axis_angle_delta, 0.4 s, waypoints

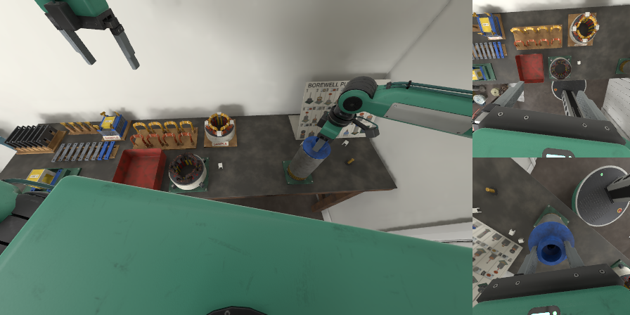R 511 -234 259, -1 -1 -100, -87 49 0, 52. L 460 384 524, 0 0 -100, 0 -100 0, 110. Base. Camera 120 11 737, 49 9 -86, 18 -98 0

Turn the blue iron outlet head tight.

right position: 0.1 0.1 0.0; rotation: -0.01 0.00 -1.00 50.9; gripper: 4.2
left position: 0.0 0.0 0.2; rotation: -0.13 -0.99 -0.02 0.1
base: 0.0 0.0 0.0
